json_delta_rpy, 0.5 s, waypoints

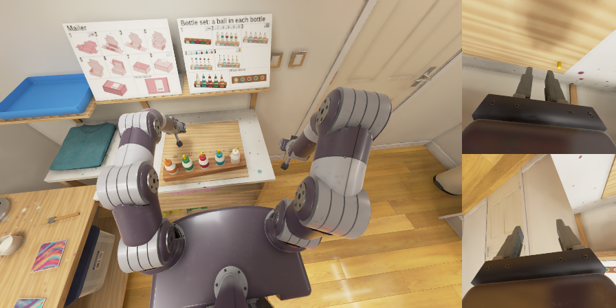R 428 -350 195, 64 -29 -71, 41 91 0, 68. L 656 210 114, 56 2 -83, -4 100 0, 28. Base. Camera 13 -9 807, 54 -7 -84, -13 -99 0

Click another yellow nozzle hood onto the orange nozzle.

{"right": {"position": {"x": 0.2, "y": 0.5, "z": -0.1}}, "left": {"position": {"x": 58.7, "y": 70.2, "z": -52.5}, "rotation": {"roll": 0.4, "pitch": -1.1, "yaw": 5.6}}, "base": {"forward": -0.1, "left": -0.1, "turn_left": 0.0}}
